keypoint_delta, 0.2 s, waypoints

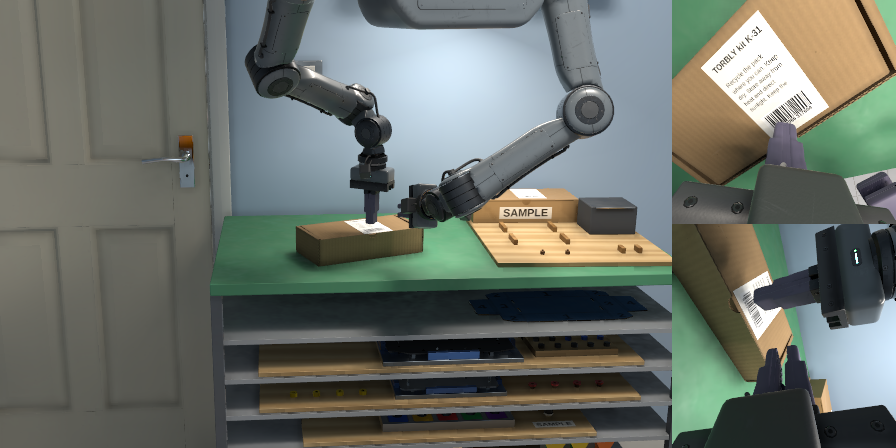R 159 465 1887, -33 31 89, 1 -94 33, 8. L 84 497 1940, -1 100 2, 91 2 -41, 0. Base. Camera 1442, 0 25 97, 100 0 0

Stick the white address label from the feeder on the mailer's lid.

R516469552507575456526516512 L463484477530502507455494533
